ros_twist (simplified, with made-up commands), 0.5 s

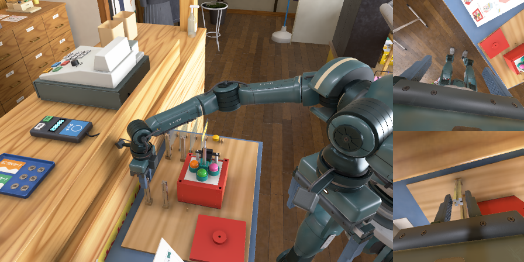R 572 -428 125, 0 0 -100, -62 -79 0, 29. L 406 94 448, 0 0 -100, 0 -100 0, 110. Base. Camera 717 275 876, -34 -72 -61, -91 42 1

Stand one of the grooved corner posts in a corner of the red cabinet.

right_twist: {linear: {x: -0.001, y: 0.000, z: -0.003}, angular: {x: 0.00, y: 0.00, z: 0.00}}
right_gripper: {position: 0.002}
left_twist: {linear: {x: 0.000, y: 0.000, z: 0.000}, angular: {x: 0.00, y: 0.00, z: 0.00}}
left_gripper: {position: 0.110}
cmd_vel: {linear: {x: 0.000, y: 0.000}, angular: {z: 0.000}}
